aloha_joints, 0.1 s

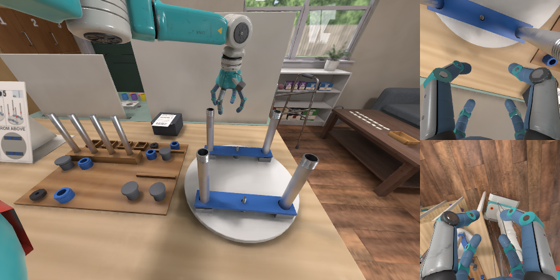R joints 57 107 -41 130 -67 91 72, 299 -401 1192, 0 0 -100, -87 49 0, 46, tips 0 -30 123, 30 0 123, 0 30 123, -30 0 123. L joints 67 36 -63 62 -111 84 -143, 593 252 974, 10 8 -99, -100 1 -10, 76, tips 0 45 123, 45 0 122, 0 -45 123, -45 0 123. Torso joints 564. Base. Head 32 36. Camera 150 47 1174, 69 43 -59, 53 -85 0
[1.176, 0.631, -1.096, 1.082, -1.945, 1.460, -2.493, 0.60, 0.000, 0.045, 0.123, 0.045, 0.000, 0.122, 0.000, -0.045, 0.123, -0.045, 0.000, 0.123, 0.989, 1.862, -0.708, 2.261, -1.171, 1.586, 1.258, 0.37, 0.000, -0.030, 0.123, 0.030, 0.000, 0.123, 0.000, 0.030, 0.123, -0.030, 0.000, 0.123, 0.564, 0.000, 0.000, 0.000, 0.558, 0.629]

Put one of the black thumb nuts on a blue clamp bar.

[1.179, 0.642, -1.078, 0.982, -1.929, 1.456, -2.436, 0.61, 0.000, 0.045, 0.123, 0.046, 0.000, 0.122, 0.000, -0.045, 0.123, -0.045, 0.000, 0.123, 0.990, 1.863, -0.707, 2.262, -1.170, 1.587, 1.259, 0.37, 0.000, -0.030, 0.123, 0.030, 0.000, 0.123, 0.000, 0.030, 0.123, -0.030, 0.000, 0.123, 0.564, 0.000, 0.000, 0.000, 0.558, 0.629]
